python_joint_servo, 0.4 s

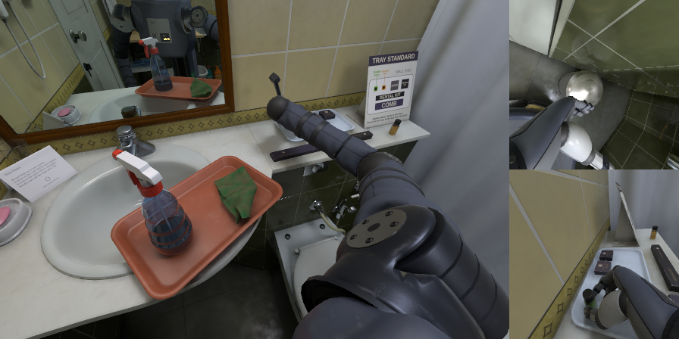R joints 32 62 -22 83 11 -84 133, 569 -669 857, 64 -31 -70, -43 -90 0, 9, tips 15 29 124, 16 60 125, 6 45 63, -10 42 56, -22 42 51. L joints -37 39 -27 92 75 9 89, 260 243 483, 69 -70 -20, -22 -46 86, 96, tips 15 12 123, 21 -106 124, 4 -106 125, -13 -107 122, -28 -104 102. Torso joints 568. Base. Head -44 43. Camera 110 -57 1285, 53 -51 -68, -69 -72 0
right.servo_j([0.561, 1.076, -0.378, 1.443, 0.185, -1.467, 2.327])
right.gripper.move(0.009)
right.move_thumb(0.015, 0.029, 0.124)
right.move_index(0.016, 0.060, 0.125)
right.move_middle(0.006, 0.045, 0.063)
right.move_ring(-0.010, 0.042, 0.056)
right.move_little(-0.022, 0.042, 0.051)
left.servo_j([-0.641, 0.676, -0.463, 1.601, 1.307, 0.156, 1.555])
left.gripper.move(0.096)
left.move_thumb(0.015, 0.012, 0.123)
left.move_index(0.021, -0.106, 0.124)
left.move_middle(0.004, -0.106, 0.125)
left.move_ring(-0.013, -0.107, 0.122)
left.move_little(-0.028, -0.104, 0.102)
torso.move(0.568)
base.move(0.000, 0.000, 0.000)
head.move(-0.766, 0.749)

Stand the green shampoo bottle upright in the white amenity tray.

right.servo_j([0.562, 1.076, -0.379, 1.442, 0.185, -1.467, 2.326])
right.gripper.move(0.013)
right.move_thumb(0.016, 0.025, 0.124)
right.move_index(0.016, 0.063, 0.126)
right.move_middle(0.006, 0.045, 0.062)
right.move_little(-0.021, 0.041, 0.051)
left.servo_j([-0.642, 0.676, -0.461, 1.602, 1.307, 0.155, 1.554])
head.move(-0.763, 0.748)
